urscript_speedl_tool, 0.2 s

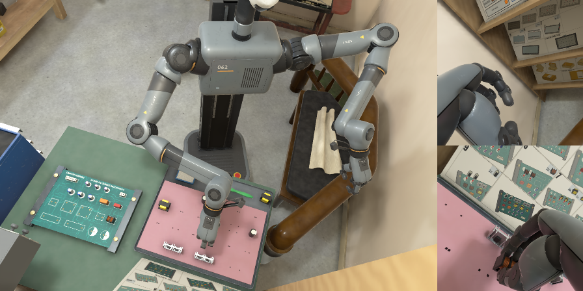R 59 1085 233, 0 100 -1, -28 -1 -96, 15, tips 17 30 124, 25 60 125, 6 62 124, -13 42 57. L 563 981 415, 0 100 -1, -36 1 93, 11, tips 17 -28 107, 26 -65 109, 6 -44 75, -13 -40 66. Base. Camera 1164, 7 87 49, 100 -8 0

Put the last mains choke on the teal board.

speedl(in_tool([-0.173, 0.017, -0.084, 0.00, 0.00, 0.00]), a=5) # right
rq_move(254) # right
set_thumb([0.000, 0.000, 0.000]) # right
set_index([0.000, 0.000, 0.000]) # right
set_middle([0.000, 0.000, 0.000]) # right
set_ring([0.000, 0.000, 0.000]) # right
speedl(in_tool([0.000, 0.000, 0.000, 0.00, 0.00, 0.00]), a=5) # left
rq_move(226) # left
set_thumb([0.000, 0.000, 0.000]) # left
set_index([0.000, 0.000, 0.000]) # left
set_middle([0.000, 0.000, 0.000]) # left
set_ring([0.000, 0.000, 0.000]) # left
set_base([0.000, 0.000, 0.00])
